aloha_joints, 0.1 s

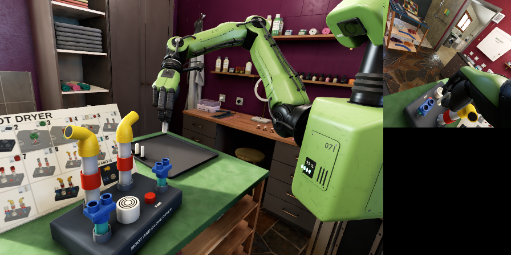R joints -7 138 109 50 97, 434 -234 279, 9 8 -99, 31 95 10, 8, tips 16 36 124, 24 58 125, 7 60 125, -10 43 56. Torso joints 596. Base. Camera 477 343 431, -19 -94 -30, -98 18 7
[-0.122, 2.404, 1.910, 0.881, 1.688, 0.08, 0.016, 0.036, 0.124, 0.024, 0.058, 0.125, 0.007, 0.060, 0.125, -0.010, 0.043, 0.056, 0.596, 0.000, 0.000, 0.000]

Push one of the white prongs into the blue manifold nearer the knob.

[-0.173, 2.330, 1.970, 0.826, 1.557, 0.00, 0.016, 0.043, 0.122, 0.023, 0.055, 0.124, 0.006, 0.056, 0.123, -0.010, 0.043, 0.056, 0.596, 0.000, 0.000, 0.000]
